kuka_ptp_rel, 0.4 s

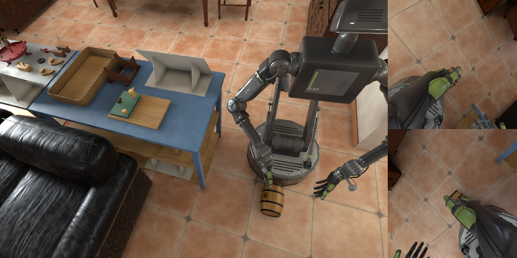R joints 11 34 -47 93 -136 49 -58, 391 -87 560, 13 88 -45, 25 -47 -85, 23, tips 69 87 87, 31 121 115, 5 130 121, -20 122 115, -44 103 100. L joints 24 40 -66 93 47 -41 134, 397 86 563, 13 -88 -45, -25 -47 85, 24, tips 69 -87 87, 31 -122 114, 6 -130 121, -20 -122 116, -44 -103 100. Torso joints 320. Base. Camera 865 -348 1791, -49 -21 -85, -24 97 -10

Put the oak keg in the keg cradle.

R: PTP_REL {A1 -0.11, A2 0.09, A3 0.23, A4 0.27, A5 0.03, A6 0.22, A7 -0.03}
R: GRIP(23.0)
L: PTP_REL {A1 -0.07, A2 0.07, A3 0.17, A4 0.15, A5 0.03, A6 -0.13, A7 -0.06}
L: GRIP(23.2)
SET_torso({t1 -35.8})
